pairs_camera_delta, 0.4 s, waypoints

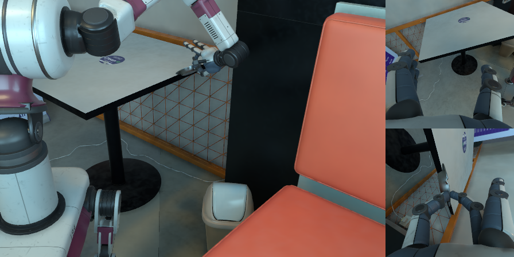R 11 -250 1416, -57 0 82, -24 -96 -17, 0, tips 0 -7 143, 23 86 142, 0 7 146, -23 86 142. L -958 -311 1289, 63 0 78, 61 62 -49, 126, tips 0 76 145, 23 -74 147, 0 -74 147, -23 -74 147. Camera 1334, 1 -86 -50

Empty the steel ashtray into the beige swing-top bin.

R: position x=+48 y=+87 z=-21 rotation rx=-1.0 ry=+1.3 rz=-0.4 thumb thumb_x=+0 thumb_y=+12 thumb_z=-5 index index_x=+0 index_y=+3 index_z=-2 middle middle_x=+0 middle_y=-25 middle_z=-15 ring ring_x=+0 ring_y=+3 ring_z=-2 | L: position x=+0 y=+0 z=+0 rotation rx=+0.0 ry=-0.1 rz=+0.0
